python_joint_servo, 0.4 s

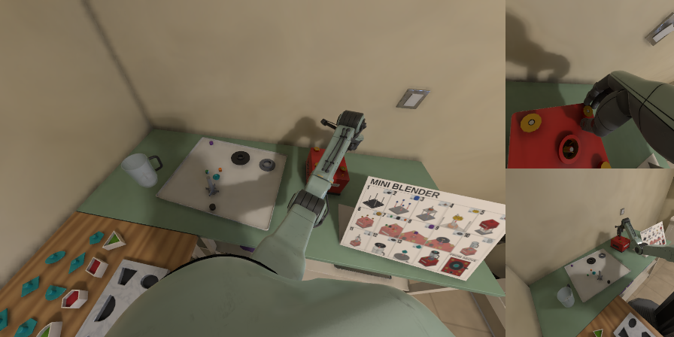R joints 63 51 70 -11 -86 15, 420 -699 144, 0 -1 -100, 17 -99 1, 32, tips 18 32 148, 31 81 150, 8 84 150, -14 50 73. Torso joints 586. Base. Head -29 49. Camera 98 -38 713, 57 -31 -76, -48 -88 0
arm.servo_j([1.093, 0.897, 1.223, -0.187, -1.493, 0.265])
arm.gripper.move(0.032)
arm.move_thumb(0.018, 0.032, 0.148)
arm.move_index(0.031, 0.081, 0.150)
arm.move_middle(0.008, 0.084, 0.150)
arm.move_ring(-0.014, 0.050, 0.073)
torso.move(0.586)
base.move(0.000, 0.000, 0.000)
head.move(-0.499, 0.861)

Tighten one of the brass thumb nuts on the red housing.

arm.servo_j([1.114, 0.909, 1.235, -0.111, -1.502, 0.155])
arm.gripper.move(0.030)
arm.move_thumb(0.020, 0.031, 0.148)
arm.move_middle(0.009, 0.081, 0.150)
arm.move_ring(-0.014, 0.049, 0.079)
